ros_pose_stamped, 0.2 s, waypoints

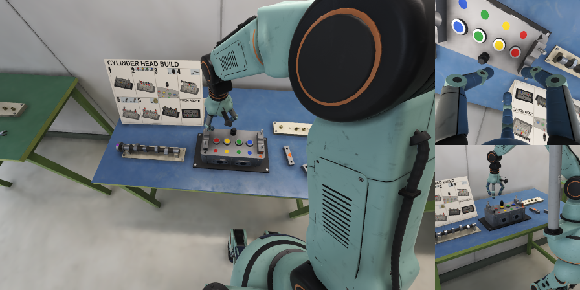R 445 240 192, 5 0 -100, 11 99 1, 55, tips 0 -36 146, 31 18 147, -31 18 146. Base. Camera 37 215 736, 49 3 -87, 7 -100 0
pose: {position: {x: 0.4449, y: 0.2396, z: 0.1925}, orientation: {x: 0.056, y: 0.998, z: 0.002, w: 0.027}}
gripper: {position: 0.0551}
thumb: {thumb_x: 0.0000, thumb_y: -0.0357, thumb_z: 0.1462}
index: {index_x: 0.0309, index_y: 0.0179, index_z: 0.1466}
middle: {middle_x: -0.0305, middle_y: 0.0178, middle_z: 0.1462}
base: {forward: 0.0000, left: 0.0000, turn_left: 0.000}

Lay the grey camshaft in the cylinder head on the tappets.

pose: {position: {x: 0.4264, y: 0.3348, z: 0.1832}, orientation: {x: 0.110, y: 0.992, z: 0.007, w: 0.059}}
gripper: {position: 0.0561}
thumb: {thumb_x: 0.0000, thumb_y: -0.0361, thumb_z: 0.1462}
index: {index_x: 0.0320, index_y: 0.0184, index_z: 0.1465}
middle: {middle_x: -0.0311, middle_y: 0.0179, middle_z: 0.1462}
base: {forward: -0.0006, left: 0.0002, turn_left: 0.000}
